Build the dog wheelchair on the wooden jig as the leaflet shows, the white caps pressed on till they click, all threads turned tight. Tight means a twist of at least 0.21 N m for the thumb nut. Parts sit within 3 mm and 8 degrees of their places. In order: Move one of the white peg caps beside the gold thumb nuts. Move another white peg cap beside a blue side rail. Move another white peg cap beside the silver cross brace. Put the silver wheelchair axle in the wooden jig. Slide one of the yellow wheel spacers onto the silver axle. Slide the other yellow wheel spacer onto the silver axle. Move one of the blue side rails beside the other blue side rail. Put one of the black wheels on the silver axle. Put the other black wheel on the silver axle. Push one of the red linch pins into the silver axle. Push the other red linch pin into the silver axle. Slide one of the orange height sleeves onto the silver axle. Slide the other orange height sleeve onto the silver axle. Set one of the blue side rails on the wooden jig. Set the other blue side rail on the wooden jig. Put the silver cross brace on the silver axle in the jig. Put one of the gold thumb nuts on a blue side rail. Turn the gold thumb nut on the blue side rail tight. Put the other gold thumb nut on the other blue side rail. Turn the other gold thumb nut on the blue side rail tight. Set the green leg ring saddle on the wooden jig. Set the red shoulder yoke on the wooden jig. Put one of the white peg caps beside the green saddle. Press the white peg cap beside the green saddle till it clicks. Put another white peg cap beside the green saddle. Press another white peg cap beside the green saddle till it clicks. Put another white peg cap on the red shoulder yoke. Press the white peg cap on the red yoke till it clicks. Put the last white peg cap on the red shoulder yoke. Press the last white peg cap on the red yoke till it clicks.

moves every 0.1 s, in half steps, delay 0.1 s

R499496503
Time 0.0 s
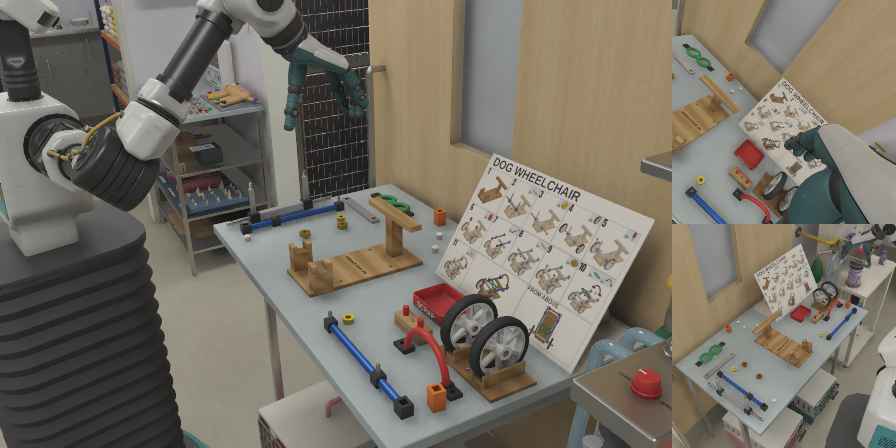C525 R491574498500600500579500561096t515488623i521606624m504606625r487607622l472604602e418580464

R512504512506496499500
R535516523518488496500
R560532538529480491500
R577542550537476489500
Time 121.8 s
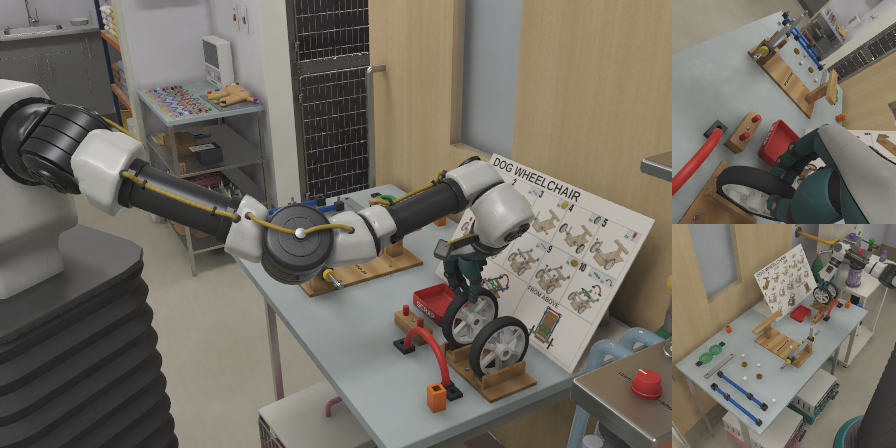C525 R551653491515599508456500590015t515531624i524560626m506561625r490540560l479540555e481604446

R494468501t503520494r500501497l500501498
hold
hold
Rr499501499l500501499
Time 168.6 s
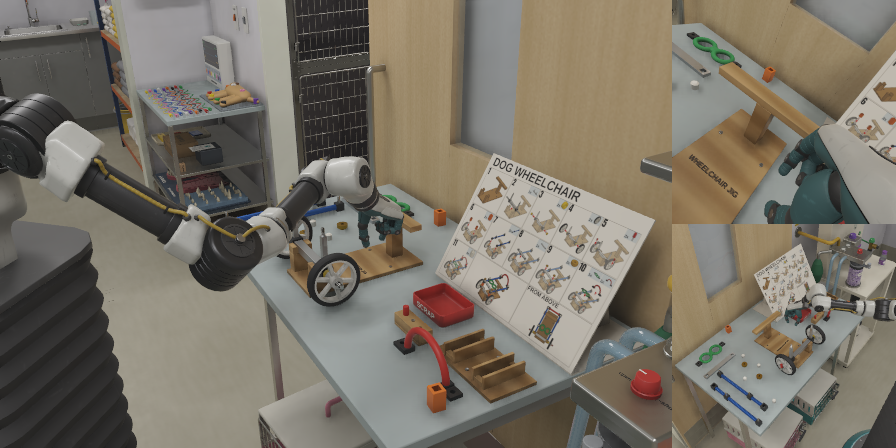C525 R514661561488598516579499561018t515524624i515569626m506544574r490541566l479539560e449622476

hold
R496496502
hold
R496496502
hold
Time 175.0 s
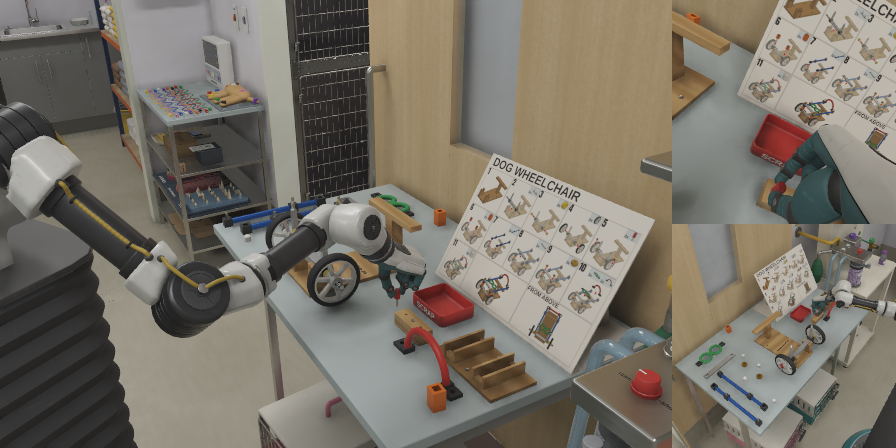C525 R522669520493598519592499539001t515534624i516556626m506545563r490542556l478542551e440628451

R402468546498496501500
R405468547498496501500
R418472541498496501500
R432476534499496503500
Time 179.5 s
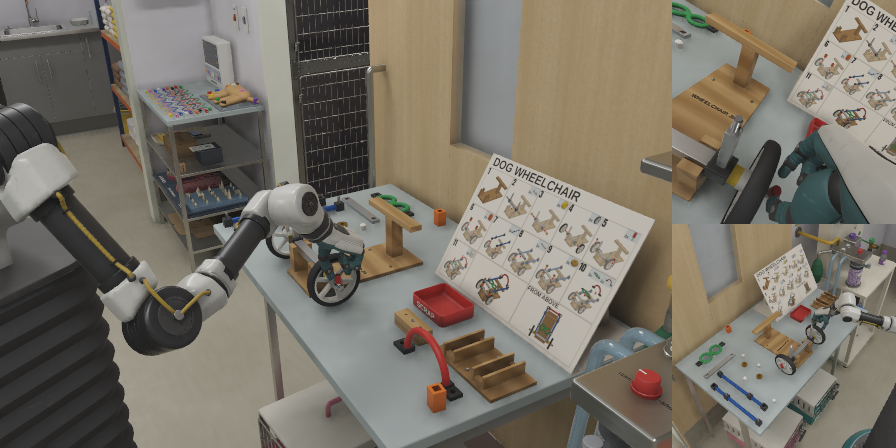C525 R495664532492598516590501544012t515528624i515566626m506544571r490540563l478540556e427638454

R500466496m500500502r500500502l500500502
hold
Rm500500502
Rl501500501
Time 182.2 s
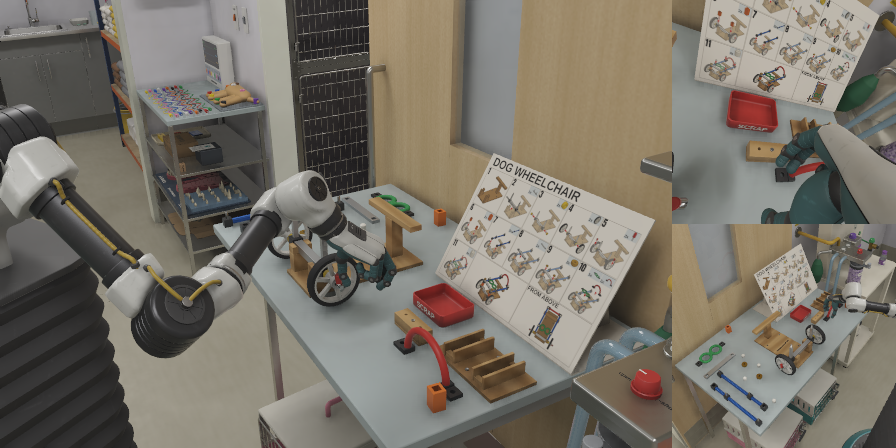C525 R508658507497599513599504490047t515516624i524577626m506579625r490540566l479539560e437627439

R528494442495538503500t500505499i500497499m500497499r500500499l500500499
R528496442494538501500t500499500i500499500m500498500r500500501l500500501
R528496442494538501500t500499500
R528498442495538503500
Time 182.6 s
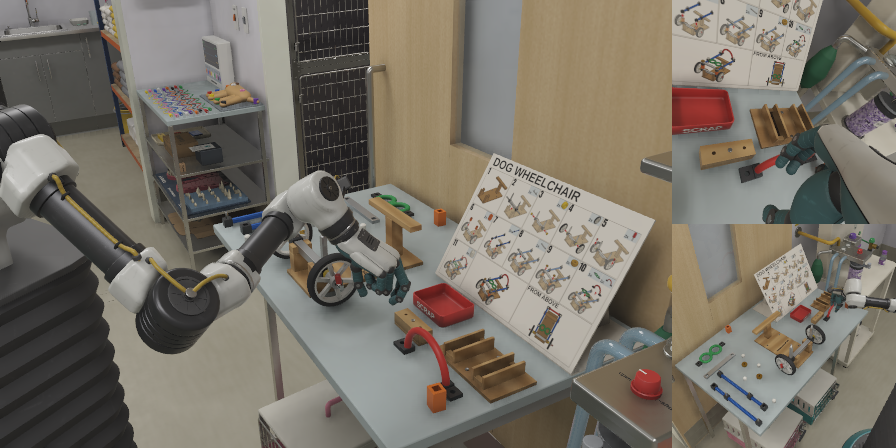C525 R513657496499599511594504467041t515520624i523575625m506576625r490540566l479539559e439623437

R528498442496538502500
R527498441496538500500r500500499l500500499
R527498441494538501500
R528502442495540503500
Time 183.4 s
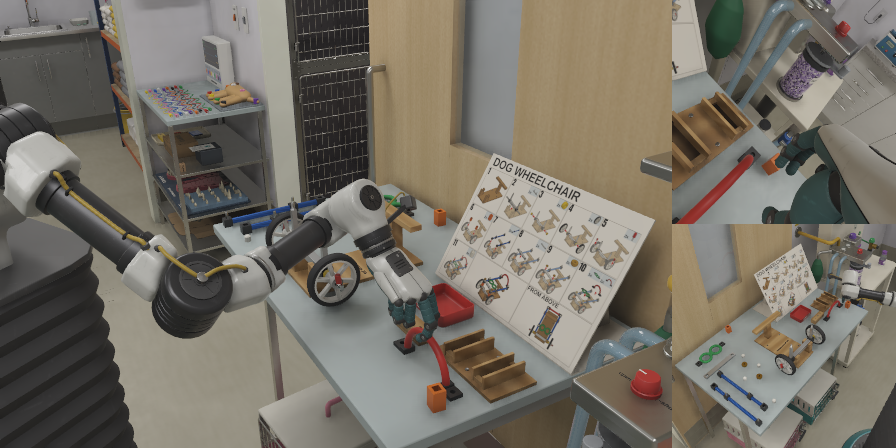C525 R526660471500600504561503420043t515518624i523575626m506575625r490540566l479539559e445620443

R526518443496538500500
R523522449496534500500
R517524461496526502500
R510524475498516501500
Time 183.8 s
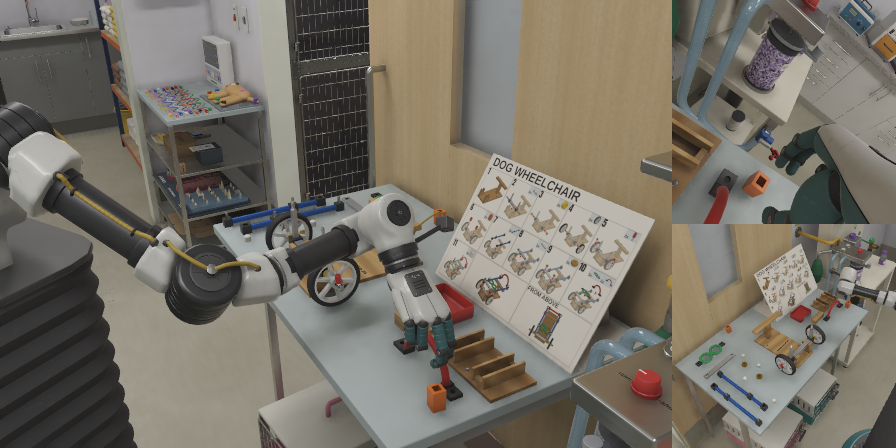C525 R532664460500600501539501408043t515518624i523575626m506575625r490540566l479539559e447619451

R503520488497508499500
R497510495
R497500499
R496496500500500500500
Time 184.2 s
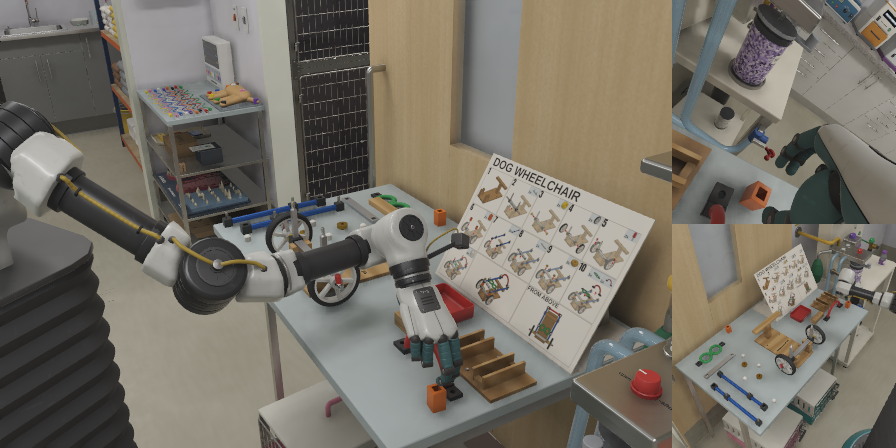C525 R534668457500600500534500406043t515518624i523575626m506575625r490540566l479539559e447620454

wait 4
R497494499
hold
hold
hold
R496516502
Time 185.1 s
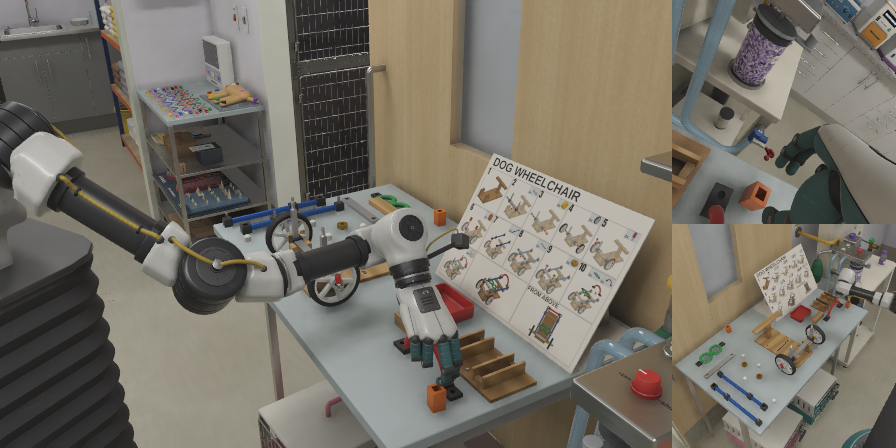C525 R534668457500600500534500406043t515518624i523575626m506575625r490540566l479539559e447620453

R496538502
R496548502
R498542501
R496534502
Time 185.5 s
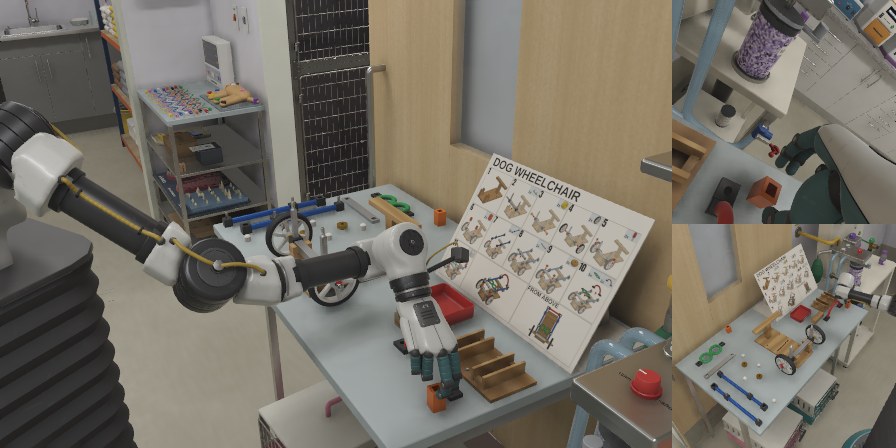C525 R534676457500600500534500406043t515518624i523575626m506575625r490540566l479539559e447621457

R496524502
R496510500
hold
hold
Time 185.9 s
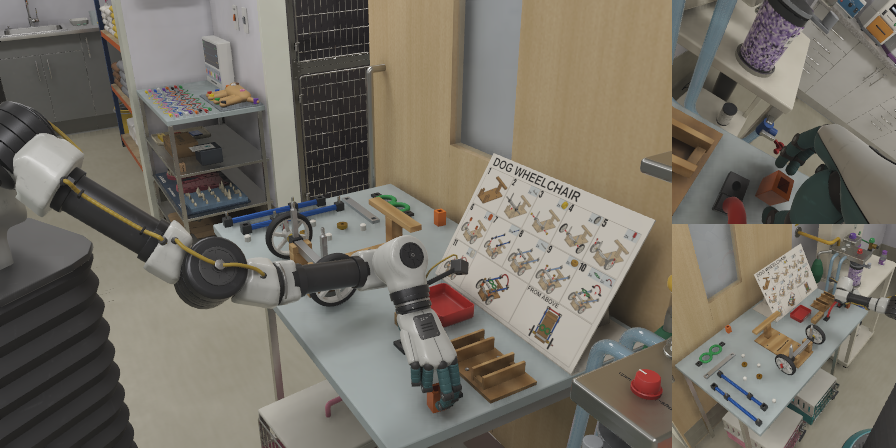C525 R534681457500600500534500406043t515518624i523575626m506575625r490540566l479539559e446622460

Rt500505500i500495500m500495500
hold
Ri500495500m500495500
Rt500504500i500495500m500495500
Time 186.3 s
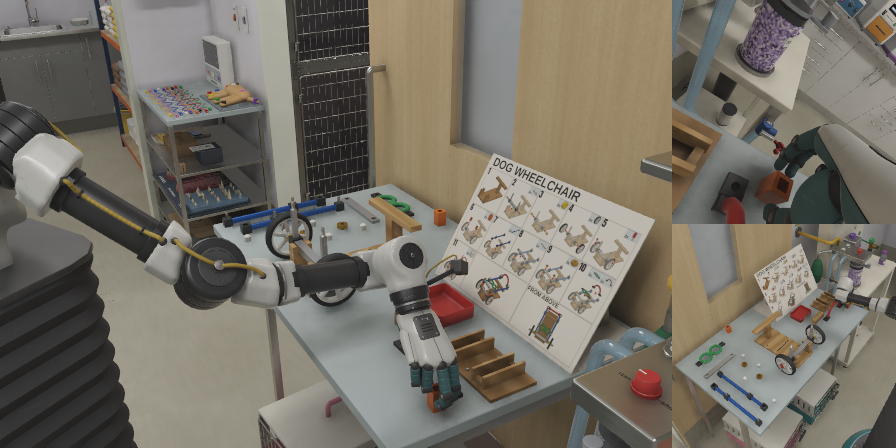C525 R534680457500600500534500406034t515522624i523571626m506571625r490540566l479539559e446622460

Rt500504500i500495500m500495500
Rt500504500i500494500m500495500
Rt500504500i500494500m500495500
Rt500504500i500494500m500495500
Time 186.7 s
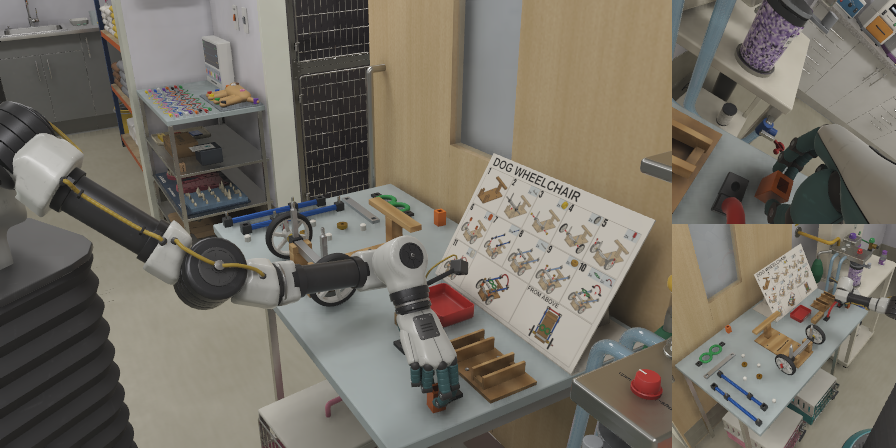C525 R534680457500600500534500406023t515526624i524564626m506565625r490540566l479539559e446622460

Rt500504500i500494500m500495500
Rt500502499i500498499m500499499
Rt501510497i499496498m500497498r500501499l500500499
Rt502518495i499493497m500494497r500500497l500500497
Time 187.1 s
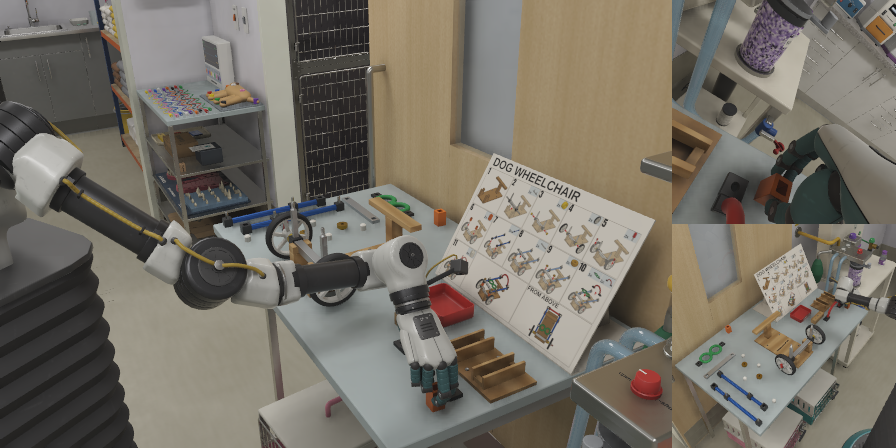C525 R534680457500600500534500406022t515526625i524562626m506563626r490540566l479539559e446622460

Rt502521494i498490497m500491497l501500497
R496490502m500491496r500500497
R496482502i498489496m499490496r500500497l501501498
R497472499l501501498
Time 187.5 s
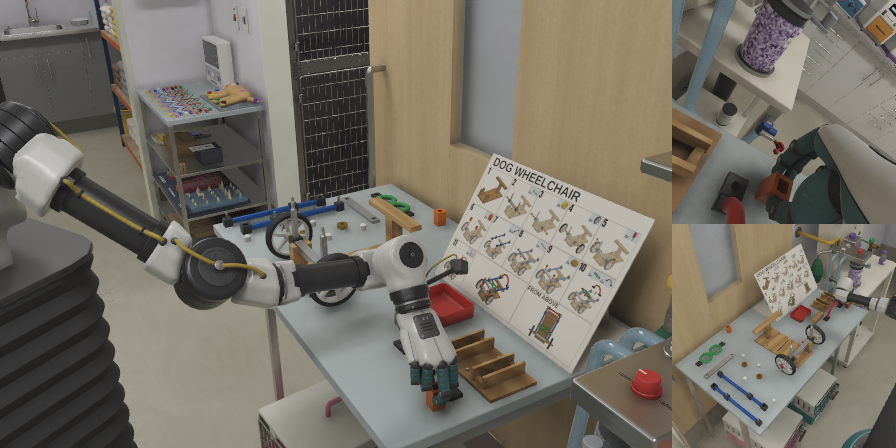C525 R534680457500600500534500406019t515528624i523562626m506562625r490540562l479539556e446622460

R497468499r500500497l500500498
R497476499i499490497r500500497l500500498
hold
Rr500501498l500501498
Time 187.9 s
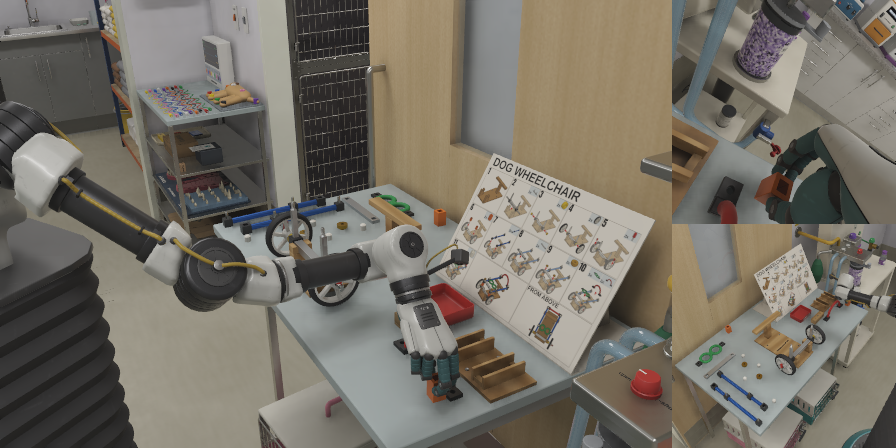C525 R534675457500600500534500406019t515528624i524562625m506562625r491540559l479540554e446621458

R496496500
hold
Rr499501499l500501499
R496482500501500497500
R495458503505498496500
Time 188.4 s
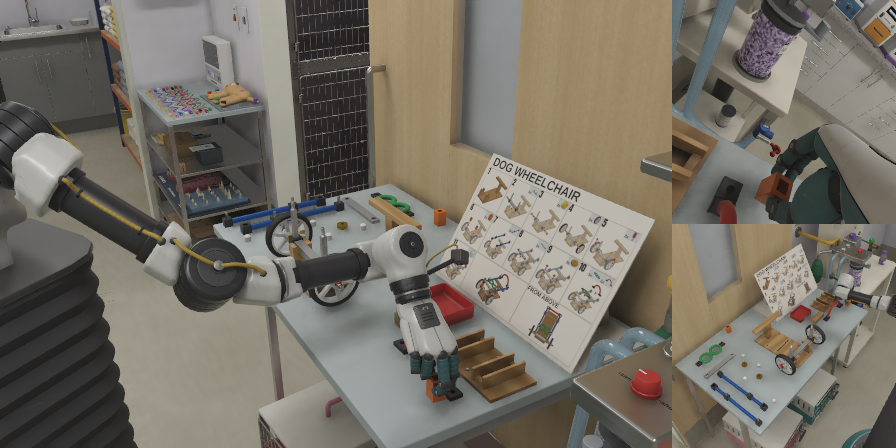C525 R534675457500600500534500406019t515528624i524562625m506562625r490541557l478541552e446621457

R493426508508496494500t501520494r500501499
R487402515508490494500
R481388529508484494500
R473388541506478495500
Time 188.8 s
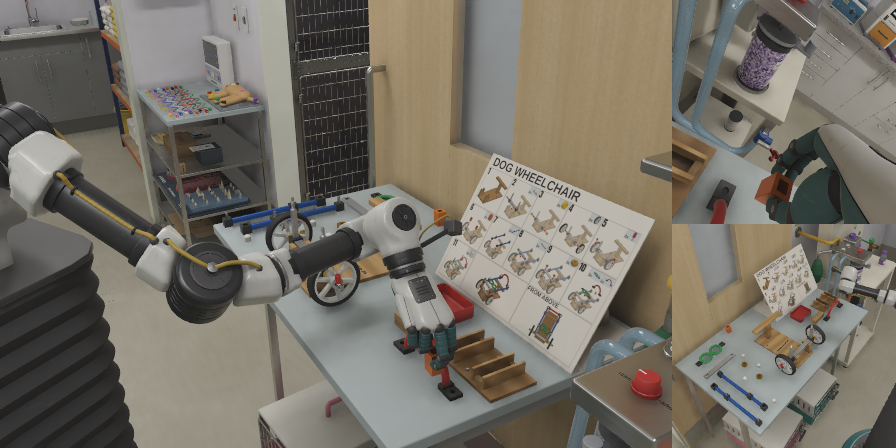C525 R532661460504600505538503408019t515528624i524562625m506562625r490542556l478542551e447618447

R467396556506472495500
R463406566505466496500
R460420574503462496500
R460436579502458495500
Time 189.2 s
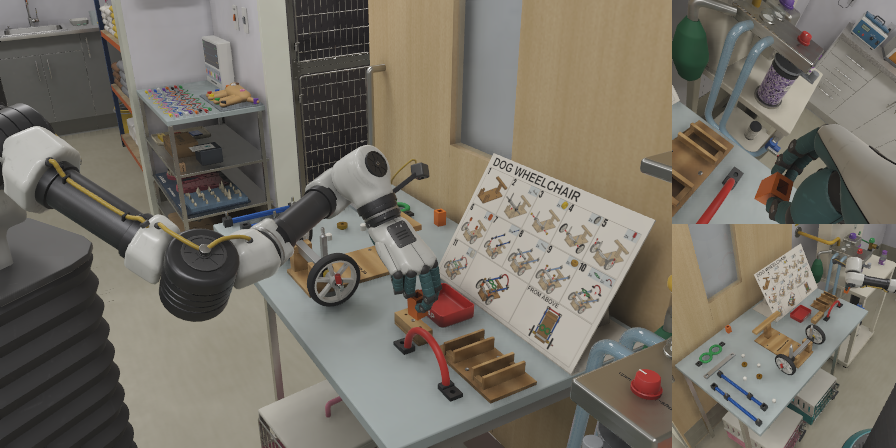C525 R526641471507599509556504417019t515528624i524562625m506562625r490542556l478542551e449608434

R458450580500458496500
R458460580500460496500
R458470580500460496500
R460480579499460494500
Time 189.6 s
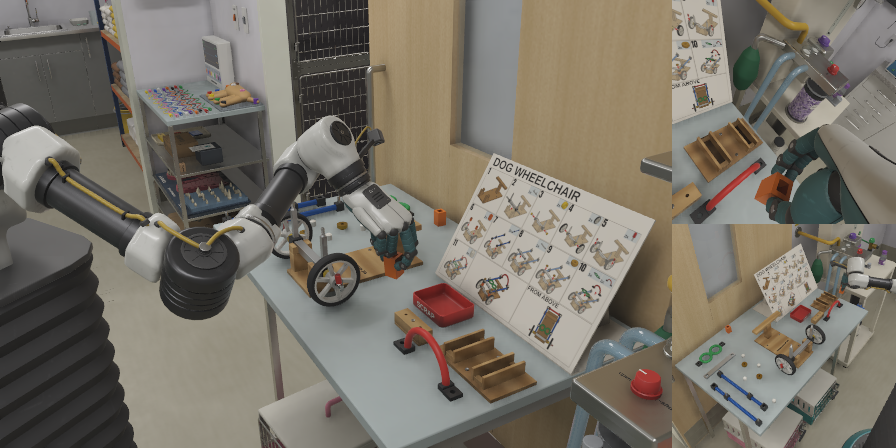C525 R518632487508599511577501437019t515528624i524562625m506562625r490542556l478542551e449607433

R461486581497458495500
R459492581497458495500
R459496581497460495500
R458500580497460495500
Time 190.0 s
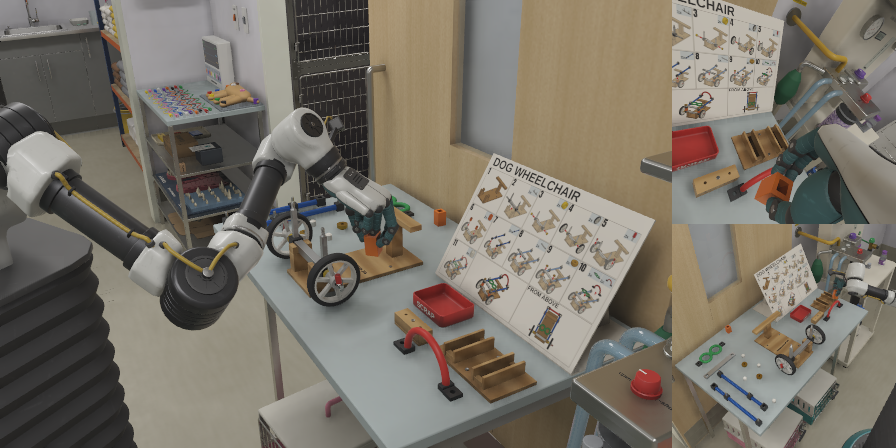C525 R509630505508599512594497465019t515528624i524562625m506562625r490542556l478542551e444623448

R460502579498460496500
R460504579496460497500
R460506579496460495500
R458508580496460495500
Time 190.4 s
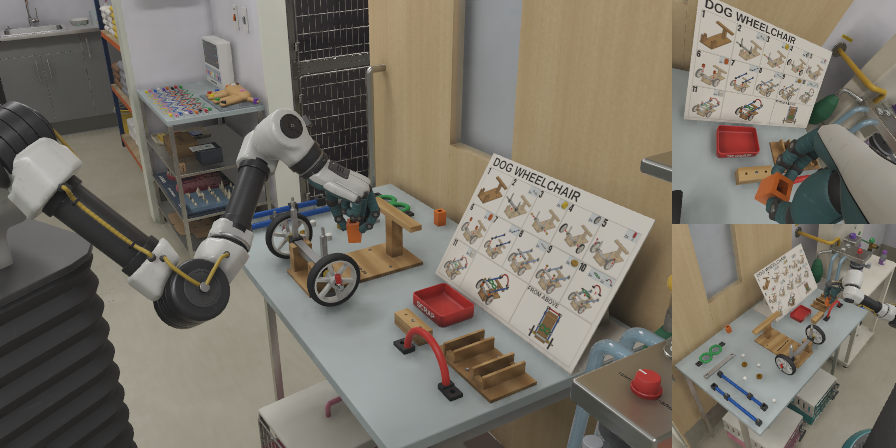C525 R501631520507599511599494492019t515528624i524562625m506562625r490542556l478542551e436633464

R458508580496458497500
R460508579495458498500
R459508577493460499500
R459508577493460499500
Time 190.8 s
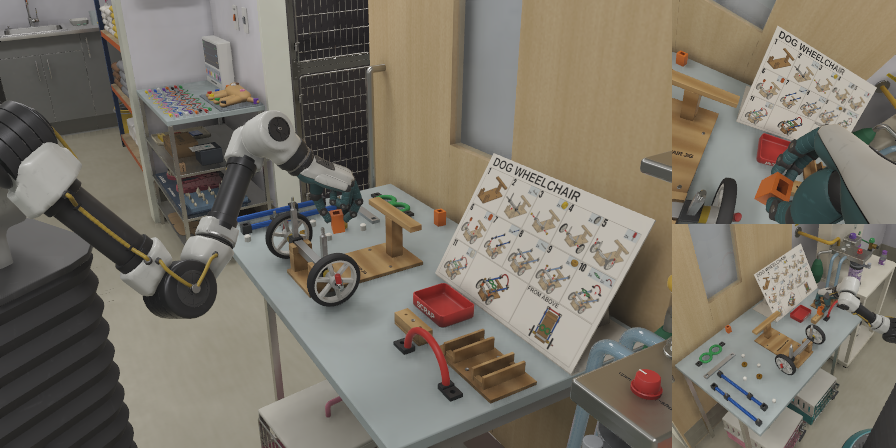C525 R494633534506599510598492518019t515528624i524562625m506562625r490542556l478542551e429637474

R463506571492464502500
R471506556491472504500
R480504538492482506500
R489504519492490506500
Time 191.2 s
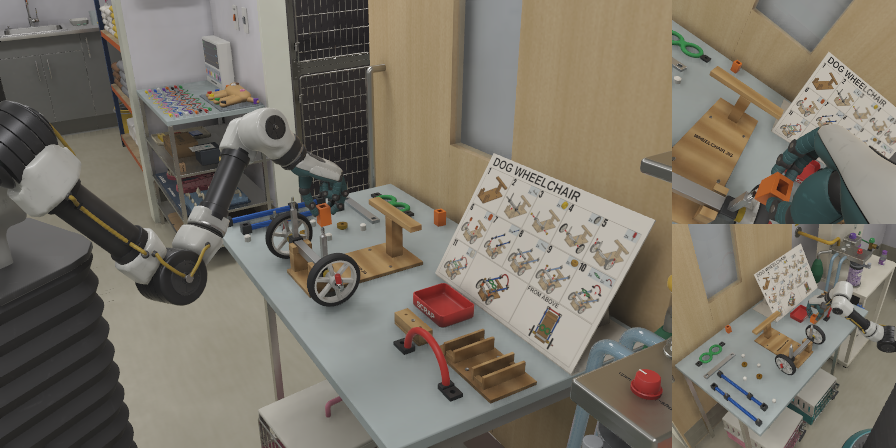C525 R488635547502600505592496539019t515528624i524562625m506562625r490542556l478542551e422638488

R495502504494496505500
hold
R497496499500500500500
R496496500
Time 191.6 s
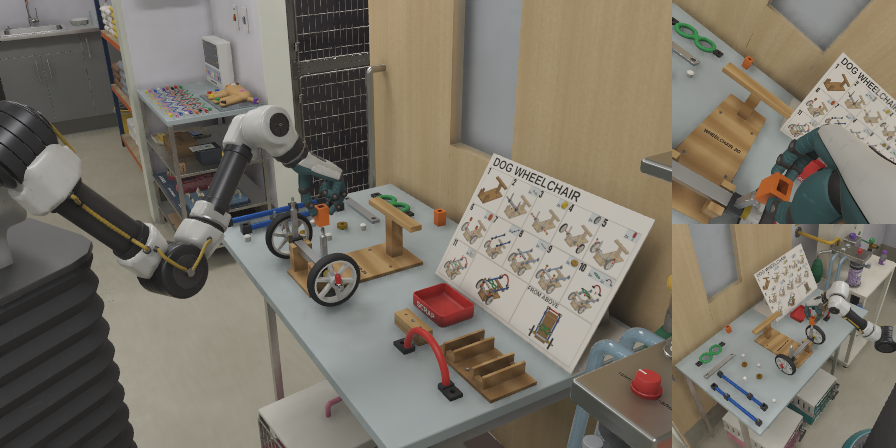C525 R487636548499600501591500542019t515528624i524562625m506562625r490542556l478542551e422637492

hold
hold
hold
R498498501
R500500500500502500500
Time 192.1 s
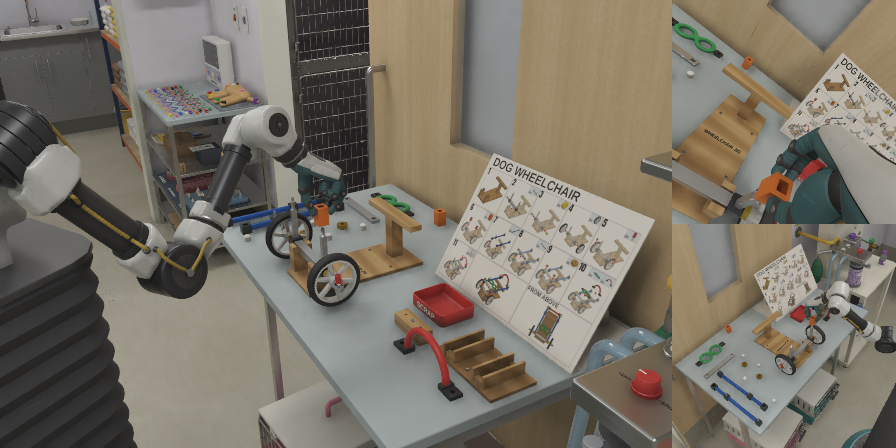C525 R487636549500600501591500542019t515528624i524562625m506562625r490542556l478542551e422637492

R498506501
R498510501
R496512500t502520494i498489497m500492497r500501499
R497510499
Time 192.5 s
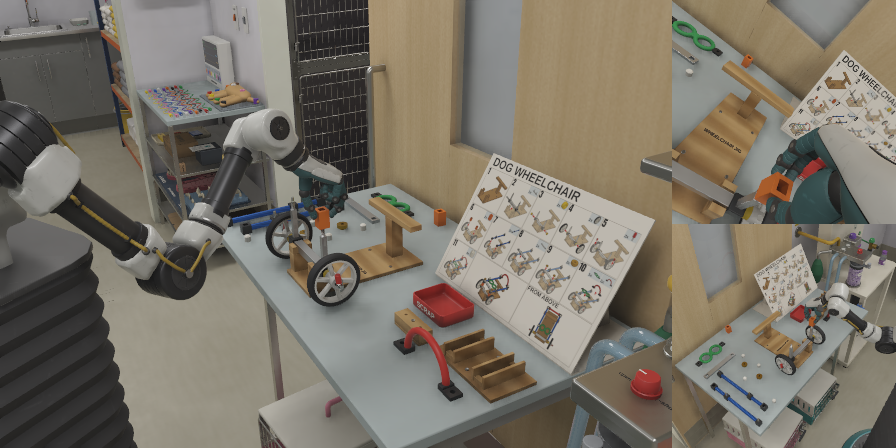C525 R487638549499600501591500542019t515528624i524562625m506562625r490542556l478542551e421637492

R497512499
R497516499
R497516499
R496514500
